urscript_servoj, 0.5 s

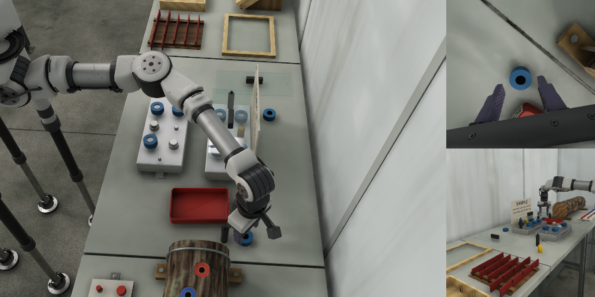R joints -24 98 106 62 76 80 -13, 891 -62 51, 0 1 -100, -39 -92 0, 54. Torso joints 629. Base. Camera 956 -529 968, -18 60 -78, 94 33 4
servoj([-0.4177, 1.7050, 1.8466, 1.0742, 1.3215, 1.4020, -0.2196])
rq_move(129)
set_torso([0.629])
set_base([0.000, 0.000, 0.0000])

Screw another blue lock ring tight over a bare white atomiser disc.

servoj([-0.4119, 1.6595, 1.8709, 1.0643, 1.3468, 1.3600, -0.2180])
set_base([0.000, 0.000, -0.0001])
